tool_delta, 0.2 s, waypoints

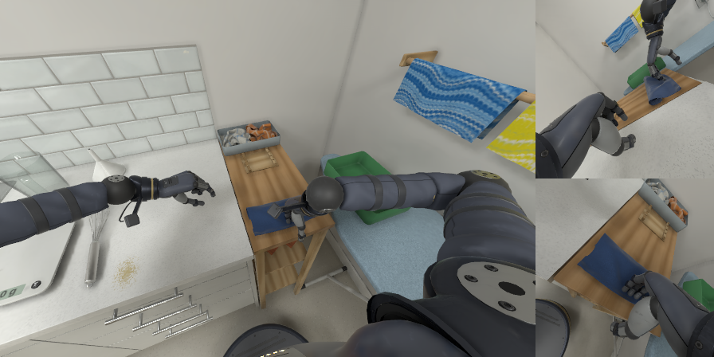R 83 507 287, 7 97 -24, -30 25 92, 62, tips 15 9 124, 21 86 126, 4 85 126, -12 85 122, -26 83 111. L -194 467 368, 45 87 21, -79 50 -37, 17, tips 15 -25 124, 15 -69 125, 6 -44 74, -10 -40 66, -22 -39 60. Base. Head -20 46. Camera 1442, 0 72 70, 100 0 0

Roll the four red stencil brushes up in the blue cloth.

R500493504505499500499t500500500i500498500m500499499r500500500l499504499 L500500500500500500499t500500500i500500500m500500500r500500500l500500499 B500500500
